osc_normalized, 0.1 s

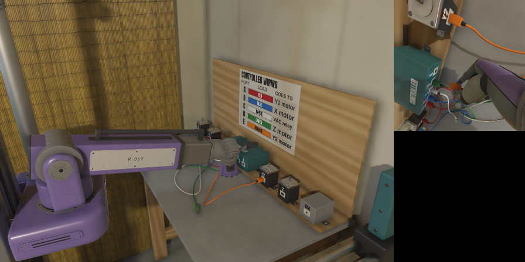R 669 238 75, 24 94 -26, 8 -29 -96, 0, tips 15 37 122, 16 61 122, 7 33 70, -8 29 64, -17 31 56. Base. Camera 195 -793 716, 28 88 -39, 95 -32 -4

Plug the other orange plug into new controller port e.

[0.041, 0.011, -0.044, 0.134, 0.050, -0.039, 0.99, 0.000, 0.000, 0.000, -0.002, 0.010, 0.003, 0.000, 0.000, 0.000, 0.000, 0.000, 0.000, 0.000, 0.000, 0.000, 0.000, 0.000, 0.000]
